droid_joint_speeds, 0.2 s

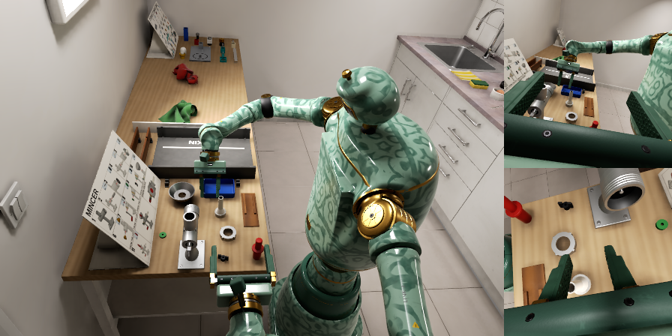R joints 71 45 -76 93 -97 73 -75, 492 -120 943, -3 63 -78, 100 5 0, 44. L joints 41 85 -43 105 -26 81 -121, 397 281 1163, 6 -100 0, -100 -6 0, 110. Torso joints 346. Base. Camera 439 743 1811, -8 -76 -65, -100 3 8

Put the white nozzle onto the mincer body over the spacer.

[0.50, 0.03, -0.51, 0.55, -0.91, 0.45, 0.81, 0.60, 0.00, 0.00, 0.00, 0.00, 0.00, 0.00, 0.00, 0.00, 0.000, 0.000, 0.000, 0.00]
